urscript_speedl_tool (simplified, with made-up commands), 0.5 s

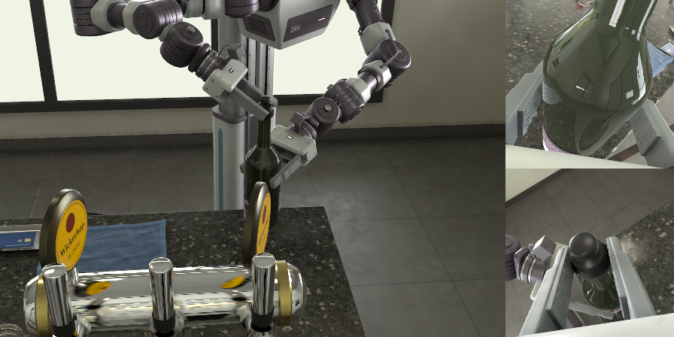R 45 656 1297, 80 54 -25, -30 0 -95, 35. L 27 806 1290, -64 27 -72, -75 0 66, 76. Camera 938, 1 52 85, 100 -2 0

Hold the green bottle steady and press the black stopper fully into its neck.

right: speedl(in_tool([-0.015, 0.001, 0.009, 0.00, 0.00, 0.00]), a=5)
right: rq_move(190)
left: speedl(in_tool([0.000, 0.000, 0.000, 0.00, 0.00, 0.00]), a=5)
left: rq_move(93)
